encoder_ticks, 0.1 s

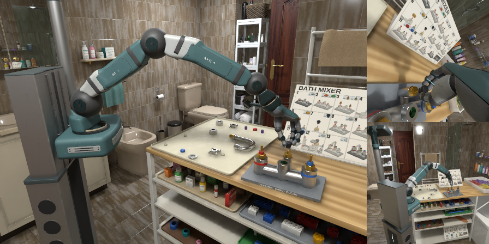R joints 13 48 71 22 -26, 768 -162 1012, 3 -27 -96, 99 13 0, 14, tips 15 34 124, 25 64 125, 6 62 125. Torso joints 671. Base. Camera 358 -923 1359, 6 95 -31, 100 -8 -4
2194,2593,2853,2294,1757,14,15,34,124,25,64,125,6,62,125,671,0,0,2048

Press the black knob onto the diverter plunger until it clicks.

2193,2595,2854,2292,1761,0,16,45,120,23,57,123,6,57,123,671,0,0,2048
